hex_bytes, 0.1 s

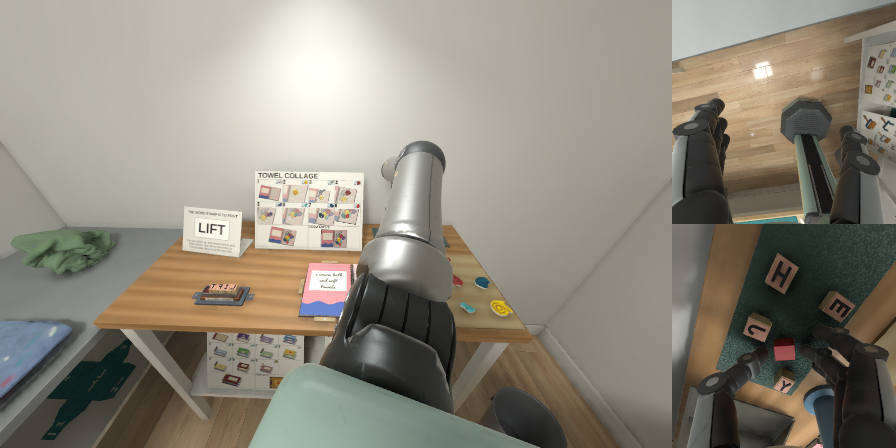R 239 538 761, 1 100 0, 49 0 -87, 36, tips 0 -28 145, 23 41 147, 0 26 147, -23 41 147. L -563 304 -191, 0 100 0, 32 0 95, 126, tips 0 76 145, 23 -74 147, 0 -74 147, -23 -74 147. Base. Head -71 33. Camera 568, 0 55 84, 100 0 0

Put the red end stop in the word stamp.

800800800800800800CB38008008008008008008007E67F3800800800800800800800800800000800800800800800800800800800800800800800800800800800
